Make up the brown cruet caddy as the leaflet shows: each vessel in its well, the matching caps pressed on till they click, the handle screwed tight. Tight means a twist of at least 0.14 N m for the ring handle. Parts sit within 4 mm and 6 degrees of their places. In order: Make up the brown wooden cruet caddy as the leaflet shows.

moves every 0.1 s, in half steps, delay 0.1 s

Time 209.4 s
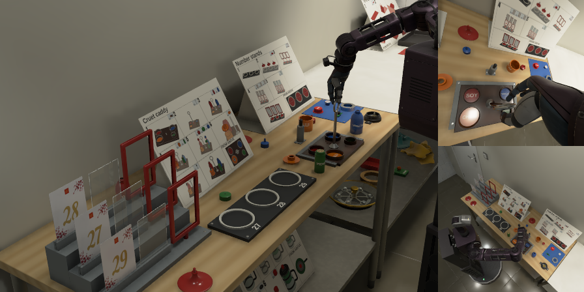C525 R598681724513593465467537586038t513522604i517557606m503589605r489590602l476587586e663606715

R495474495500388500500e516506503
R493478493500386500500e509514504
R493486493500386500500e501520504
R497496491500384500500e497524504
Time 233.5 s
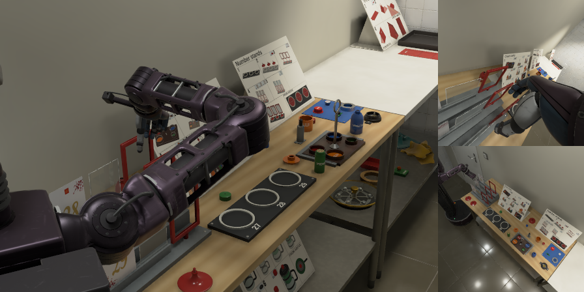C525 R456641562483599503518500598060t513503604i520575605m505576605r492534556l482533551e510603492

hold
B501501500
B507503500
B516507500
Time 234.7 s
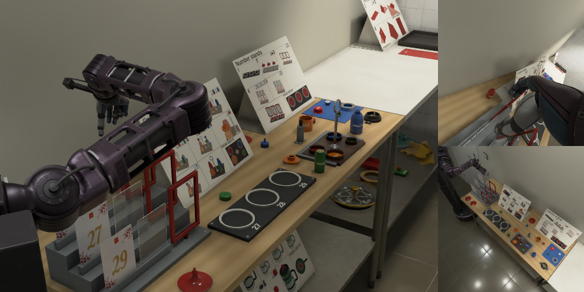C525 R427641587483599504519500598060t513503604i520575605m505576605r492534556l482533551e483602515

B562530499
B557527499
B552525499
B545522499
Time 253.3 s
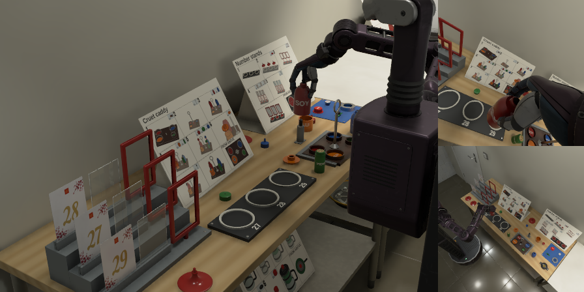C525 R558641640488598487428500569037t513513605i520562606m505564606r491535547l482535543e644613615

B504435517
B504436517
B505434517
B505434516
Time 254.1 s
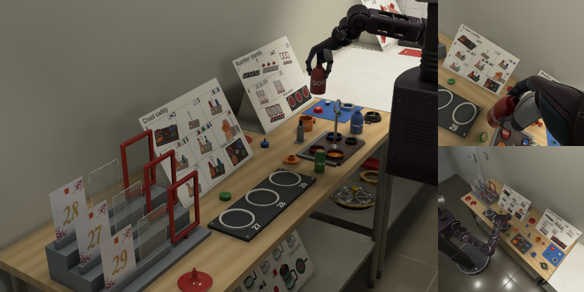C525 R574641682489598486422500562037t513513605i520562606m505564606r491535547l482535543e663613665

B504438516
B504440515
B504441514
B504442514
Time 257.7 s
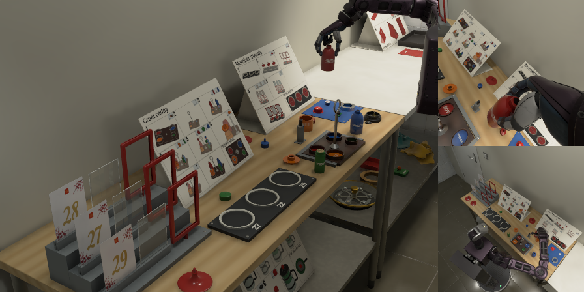C525 R593650756497598483402500519037t513513605i520562606m505564606r491535547l482535543e684615762

R483566446500436500500
R485564447500436502500
R485564447500436502500e442506504
R485564449500436500500e439504501
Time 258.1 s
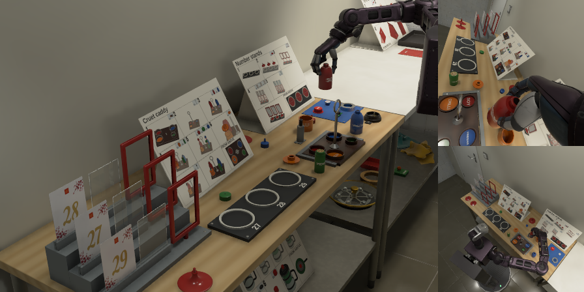C525 R590664745505598483404500474037t513513605i520562606m505564606r491535547l482535543e676616763

R485566447500436500500
R485564447500436500500
R485562447500436502500
R485564447500436502500
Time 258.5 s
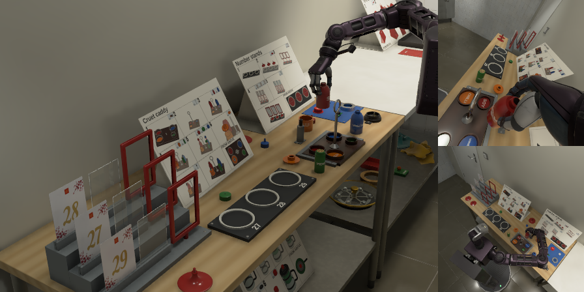C525 R587678735512598487425500434037t513513605i520562606m505564606r491535547l482535543e661618763

R485564447500436500500
R485564447502436500500e414532472
R487564447502438502500e415534466
R488556453502444502500e425534464
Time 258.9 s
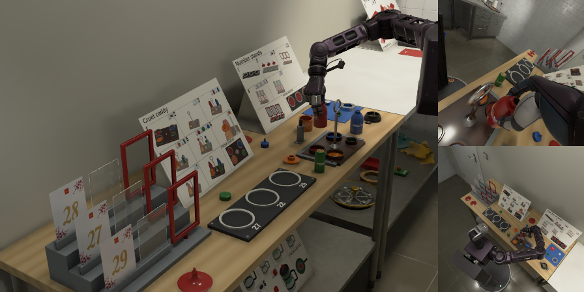C525 R584692725517598493462500407037t513513605i520562606m505564606r491535547l482535543e644626759

R491548458500452500500e437532466
R493532470500466500500
R497518481502478500500
R500508490502490502500
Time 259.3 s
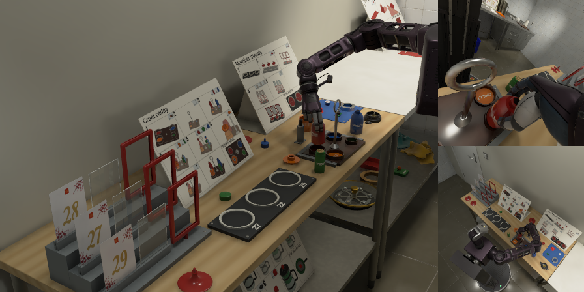C525 R582702717518598499496499400037t513513605i520562606m505564606r491535547l482535543e631632752

R501504492500496500500
R501500496500498500500
hold
hold
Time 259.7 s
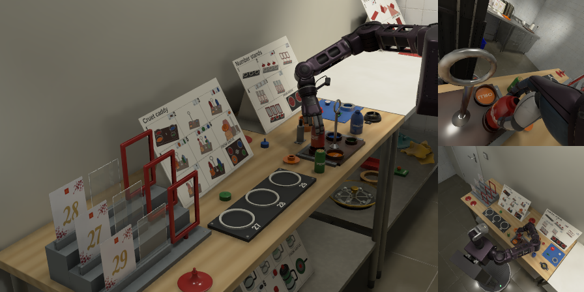C525 R582703716517598500501499400037t513513605i520562606m505564606r491535547l482535543e629633750

R500496498
hold
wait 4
R502498498
hold
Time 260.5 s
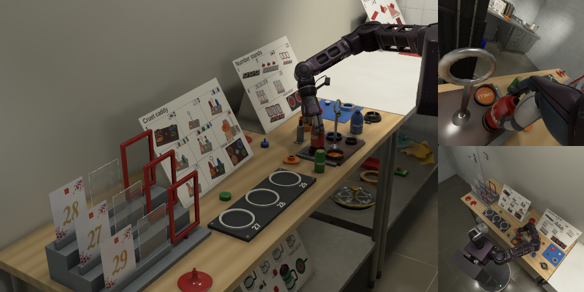C525 R582703716517598500501500400037t513513605i520562606m505564606r491535547l482535543e629633750

hold
hold
R503504494
R503512494500500502500
R503518494
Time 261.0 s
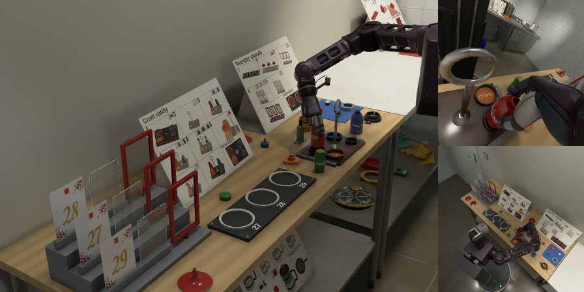C525 R582704716517598500501500400037t513513605i520562606m505564606r491535547l482535543e629633751

R501520496
R501520496
R501516496
R500508498
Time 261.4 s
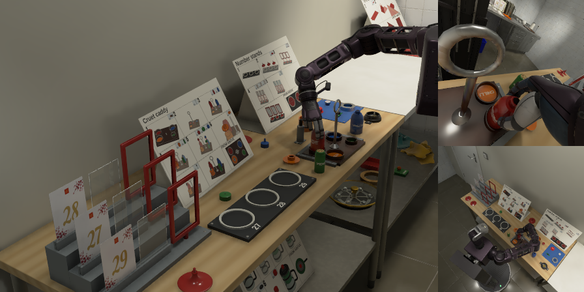C525 R582708715517599500501499400037t513513605i520562606m505564606r491535547l482535543e629636750

hold
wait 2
R501498496t500508499i500496499m500496499
Rt501500500i500499500m500499500
Rt500498500i500502500m500502500
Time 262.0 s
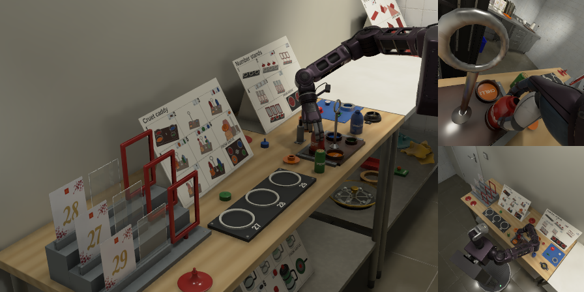C525 R582710715516599500501499400038t512513605i520562606m505564606r491535547l482535543e629637750

Rt500496500i500504500m500504500
Rt500491500i499513500m500511500r500500501l500500501
Rt500491500i500513500m500510500r500499505l500500503
Rt500495500i500508500r500499504l500499503
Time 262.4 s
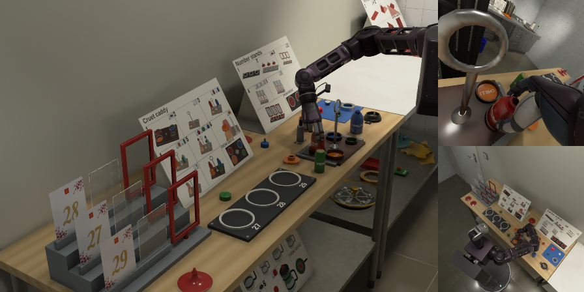C525 R582709715516599500501499400053t513506605i520572606m505572606r491535548l481535543e629637750

Ri500502499m500502499l501498504
Rr500500502l500499503
hold
R502492498r500500502
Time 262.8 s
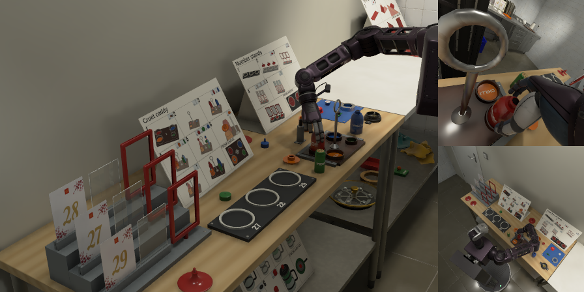C525 R582709715516599500501499400060t512503605i520576605m505576605r491534552l482534548e629637750

R502482498r500500502l501500501
R500466498
R500448498r500500502e508466510
R502428500502504502500l500499501e519454518
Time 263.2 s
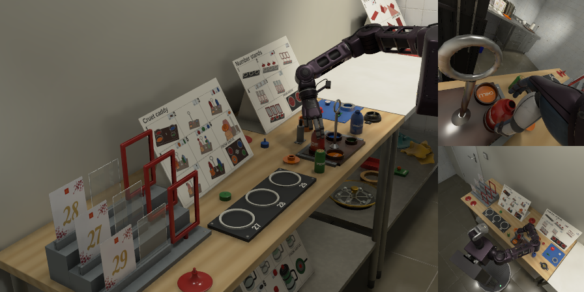C525 R582705715516599500501499400061t513503605i520576605m505576605r491534554l482534549e630635750

R504412503501510504500e530448524
R512426524501514506500e546460529
R524458559501514506500e556474528
R535494588501514506500
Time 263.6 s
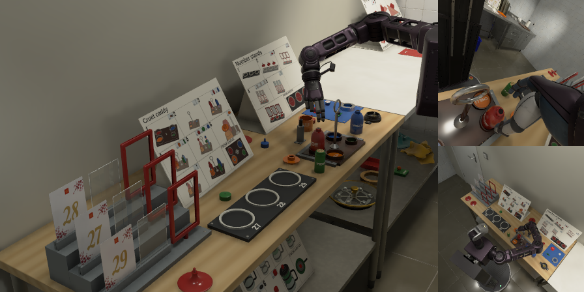C525 R583690719513599500494500400061t513503605i520576605m505576605r491534555l482533550e635626755

R539516598501516506500
R544524593501516506500
R553520591501514506500
R565518581503514505500
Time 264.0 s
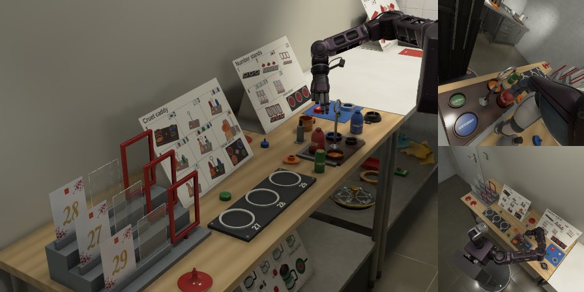C525 R591693739508600499483500401061t513503605i520576605m505576605r491534555l482533550e649626760

R577516571503514505500
R587514560503514507500
R596510552501514506500
R592508541501512506500
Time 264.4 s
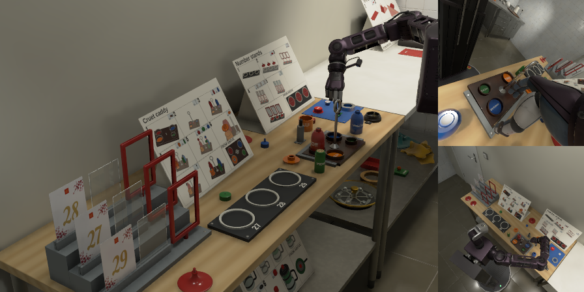C525 R608696754503600499473500404061t513503605i520576605m505576605r491534555l482533550e666627763

R579506533501512504500
R559504523502508502500
R540502513500506500500
R523502508
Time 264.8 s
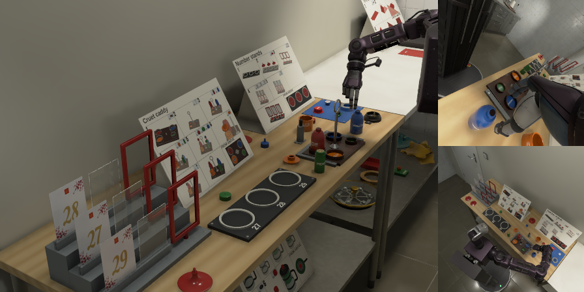C525 R622697760500600500466500406061t513503605i520576605m505576605r491534555l482533550e682626762

R509502504500502500500
R504500501
hold
hold
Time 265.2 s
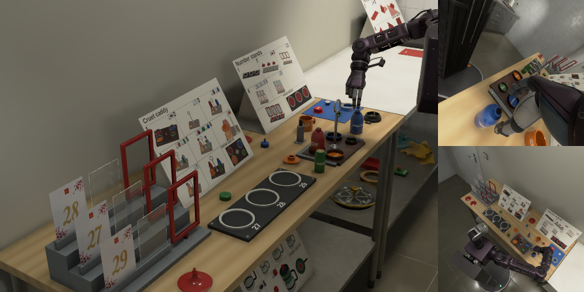C525 R625698761500600500465500406061t513503605i520576605m505576605r491534555l482533550e685626762

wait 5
R498500498
hold
hold
hold
R502506498
R506518499
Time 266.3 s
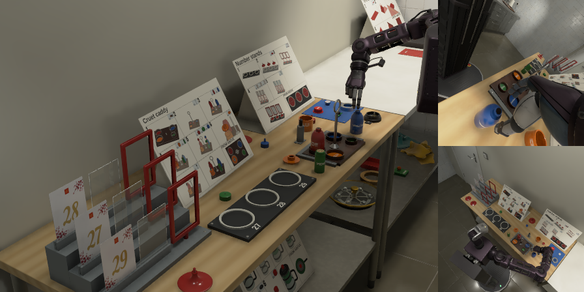C525 R625698761500600500465500406061t513503605i520576605m505576605r491534555l482533550e685626762

R506534499
R504544499
R500550498
R498548500
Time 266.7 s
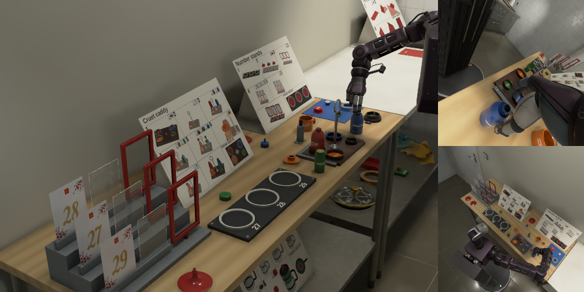C525 R626705761500600499465500406061t513503605i520576605m505576605r491534555l482533550e683628762

R500538498502500500500e481508503
R500526498
R498512498
hold
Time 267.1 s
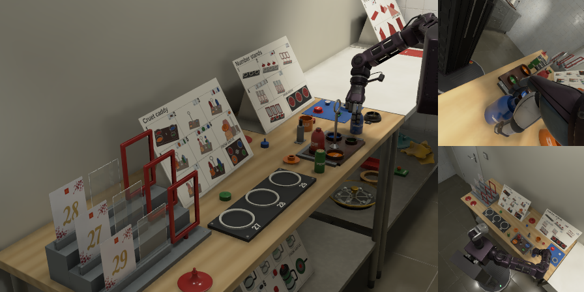C525 R626713762500600500465500406061t513503605i520576605m505576605r491534555l482533550e680630762

hold
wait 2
Rt500511500i500487500m500488500
hold
Rt500510500i500487500m500488500
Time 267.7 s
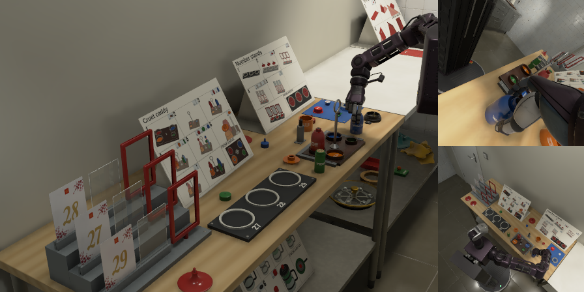C525 R626713762500600500465500406048t513508605i520569605m505569605r491534555l482533550e679630762

Rt500510499i500493500m500498500
Rt500502500i500499500
Rt501508499i499498500m500497499r500500498l501500499
R500500498t501514498i499494499m500493498l501500498
Rr500500497
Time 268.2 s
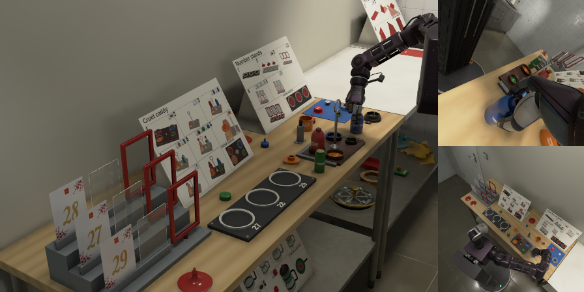C525 R626713762500600500465500406041t512512605i520565606m505566605r491534555l482533550e679630762

R500494498t501516497i499490498m500491498l501500498
R500482498r500500498l501500498
R500462498r500500498
R501440496r500500498l500500498
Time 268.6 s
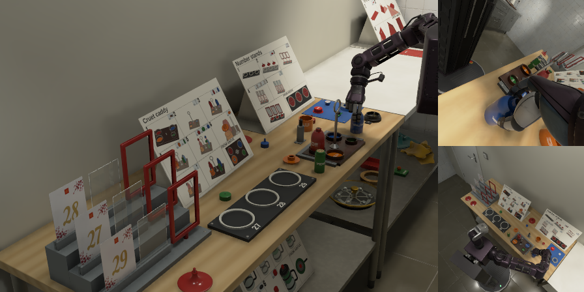C525 R626712762500600500465500406039t512513605i520564605m505564605r492534552l483533547e680630762

R486436485500508500500
R461450467500524500500t502516497r500500498l500500498
R436474450500538500500
R422498439500548500500
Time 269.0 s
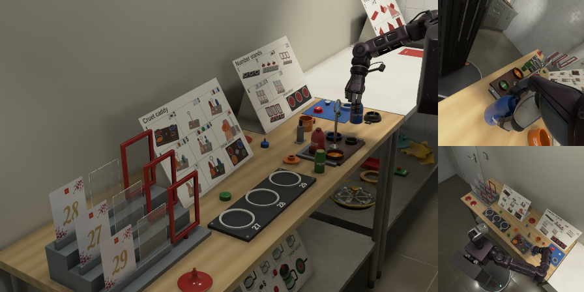C525 R623701759500600501458500409039t512512604i520563605m506564605r492534550l482533545e684627762

R420512437500548500500r500501498l500501499
R427516440500546502500
R446512452500536502500e467500504
R463506467500524502500
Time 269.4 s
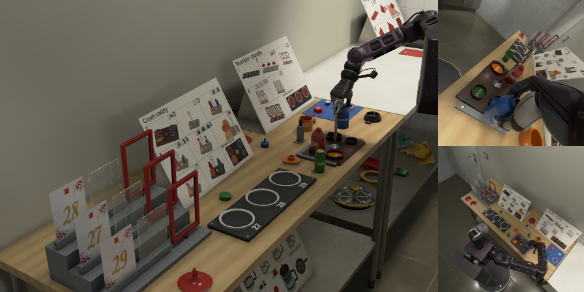C525 R607702747501600501432501427039t513512604i520563605m506564605r492534548l482534544e679628763

R477502480500514502500
hold
R499500494500502500500
hold
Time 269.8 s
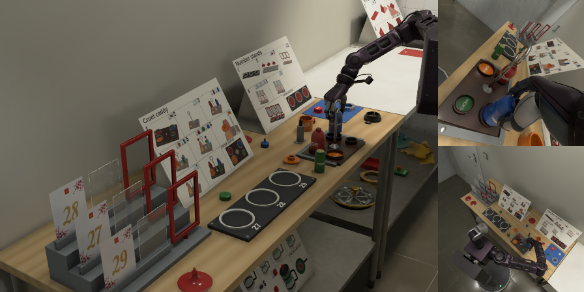C525 R602703743500600500423500436039t513512604i520563605m506564605r492534548l482534543e675627763

hold
R498498498
hold
hold
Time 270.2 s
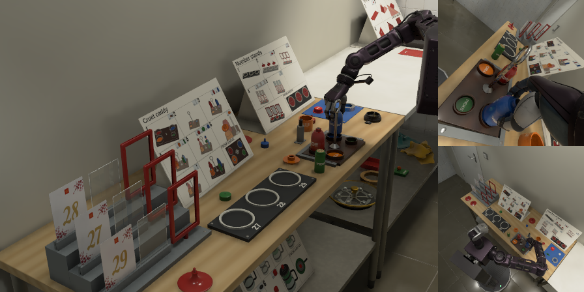C525 R602703743500600500423500436039t513512604i520563605m506564605r492534548l482534543e675627763

hold
R501502496
R499508494
R497514493
R497516493
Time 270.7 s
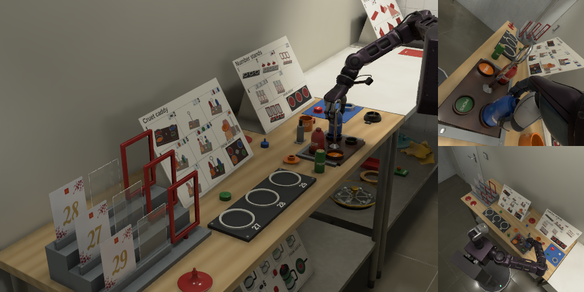C525 R601704742500600500423500436039t513512604i520563605m506564605r492534548l482534543e675627763

R499518496
R501518496
R500514498
R500510498
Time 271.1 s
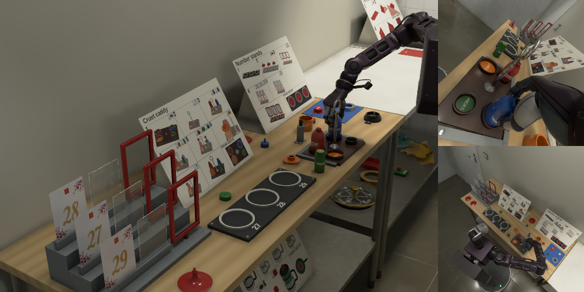C525 R601708742500600500423500436039t513512604i520563605m506564605r492534548l482534543e673629763

hold
Rt500516497r500501499l500501499
hold
hold
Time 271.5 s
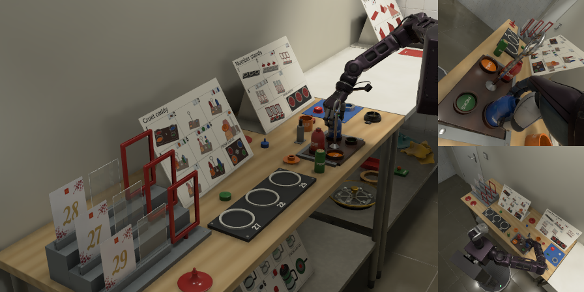C525 R601710742500600500423500436039t513512604i520563605m506564605r492535547l482534543e672630763

R500500498t500508499i500496499m500496499
Rt501500500i500501500m500499500r500499500l500499501
Rt501498500i500502500m500502500
Rt501496500i500504500m500504500
Rt500491500i500511500m500511500r500500502l500500501
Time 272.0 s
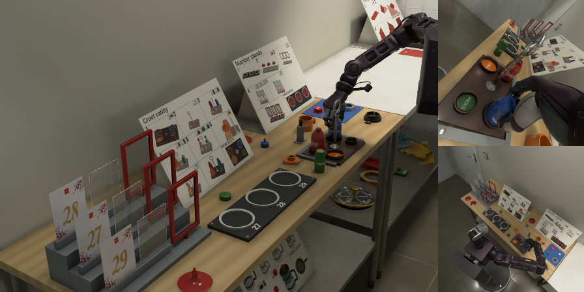C525 R601710742500600500423500436042t513511604i520565605m506565605r492534547l482534543e672630763

Rt500488500i500514500m500514500r500501504
Rt500491500r500499504l501499504
Rt500496500m500505500r500500502l501499503
Rr500498503
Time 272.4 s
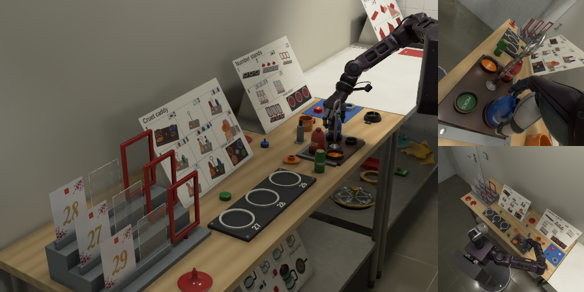C525 R601710742500600500423500436066t513499605i520578605m506579605r492534550l482534545e672630763

Rl500500501
Rr500500502l500500501
Rr500500501l500500501
R498492498r500500501l500500501
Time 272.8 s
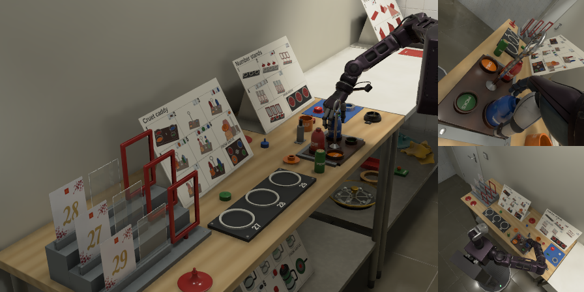C525 R601710742500600500423500436069t513499605i520580605m506580605r492533553l482533547e672630763

R498482498r500500501l500500501
R501464496l500500501
R503446496r499501501l500500502
R493438507502498502500
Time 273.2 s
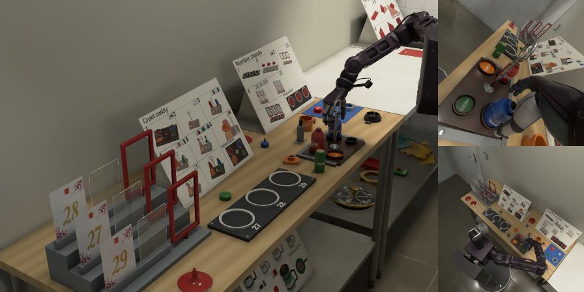C525 R601705742500600500423500436069t513499605i520580605m506580605r492533554l482533549e674628763

R480446523505494505500
R462474542510488510500
R447510559514484515500e459508501
R439534570517480517500e439520499
